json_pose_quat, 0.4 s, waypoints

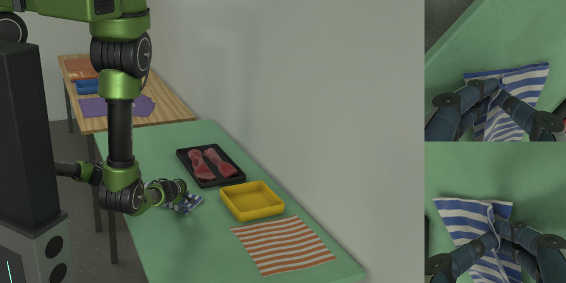R 492 -125 31, 50 17 -85, -87 7 -50, 0, tips 0 -4 142, 12 6 145, -12 7 146. L 477 95 31, 51 -15 -85, 86 11 50, 0, tips 0 4 146, 12 -4 148, -12 -5 147. Base. Camera -764 -947 1014, 79 44 -43, 50 -87 3
{"right": {"position": [0.492, -0.125, 0.031], "rotation": [0.247, -0.672, 0.688, -0.119], "gripper": 0.000, "thumb": [0.000, -0.004, 0.142], "index": [0.012, 0.006, 0.145], "middle": [-0.012, 0.007, 0.146]}, "left": {"position": [0.477, 0.095, 0.031], "rotation": [0.245, 0.657, 0.703, 0.124], "gripper": 0.000, "thumb": [0.000, 0.004, 0.146], "index": [0.012, -0.004, 0.148], "middle": [-0.012, -0.005, 0.147]}, "base": [0.000, 0.000, 0.000]}

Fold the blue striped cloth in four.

{"right": {"position": [0.495, -0.126, 0.032], "rotation": [0.242, -0.673, 0.689, -0.118], "thumb": [0.000, -0.003, 0.142], "index": [0.012, 0.005, 0.144], "middle": [-0.012, 0.005, 0.145]}, "left": {"position": [0.480, 0.096, 0.032], "rotation": [0.242, 0.656, 0.704, 0.122], "thumb": [0.000, -0.005, 0.141], "index": [0.012, 0.003, 0.143], "middle": [-0.012, 0.002, 0.143]}, "base": [0.000, 0.000, 0.001]}
